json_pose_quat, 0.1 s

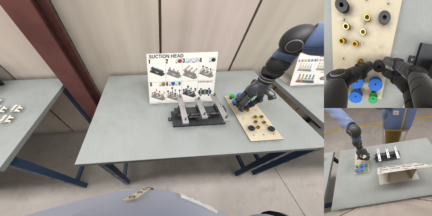R 653 -390 65, 0 0 -100, -31 95 -1, 20, tips 0 -22 176, 15 20 178, -15 20 178. Base. Camera 133 5 576, 65 11 -76, 16 -99 -1
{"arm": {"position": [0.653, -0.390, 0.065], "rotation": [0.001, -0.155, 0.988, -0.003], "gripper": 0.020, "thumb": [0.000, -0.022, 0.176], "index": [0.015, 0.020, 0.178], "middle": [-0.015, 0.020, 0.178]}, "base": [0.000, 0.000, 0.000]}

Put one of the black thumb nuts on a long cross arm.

{"arm": {"position": [0.649, -0.378, 0.112], "rotation": [-0.003, -0.300, 0.954, -0.006], "gripper": 0.005, "thumb": [0.000, -0.014, 0.173], "index": [0.015, 0.013, 0.176], "middle": [-0.015, 0.013, 0.176]}}
